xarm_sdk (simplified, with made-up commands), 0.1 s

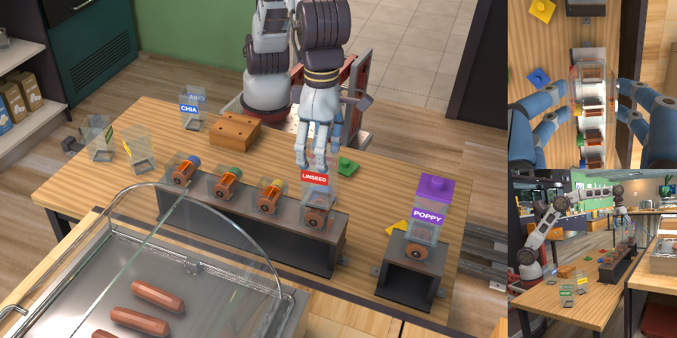R 847 417 264, 8 10 -99, 99 11 9, 51, tips 18 -34 146, 18 33 146, -18 33 146, -18 -34 146. Base. Camera 1538 699 865, -65 -40 -65, -52 86 -1
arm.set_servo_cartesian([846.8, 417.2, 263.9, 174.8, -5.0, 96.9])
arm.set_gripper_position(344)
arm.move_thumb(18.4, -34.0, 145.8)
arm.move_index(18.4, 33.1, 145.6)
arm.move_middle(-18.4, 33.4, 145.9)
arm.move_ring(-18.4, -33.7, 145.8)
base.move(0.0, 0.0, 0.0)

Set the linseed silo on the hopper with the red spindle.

arm.set_servo_cartesian([846.4, 416.1, 263.9, 176.1, -4.4, 96.8])
arm.set_gripper_position(244)
arm.move_thumb(18.4, -2.3, 135.0)
arm.move_index(18.4, -12.2, 125.8)
arm.move_middle(-18.4, -11.9, 126.1)
arm.move_ring(-18.4, 12.1, 126.0)
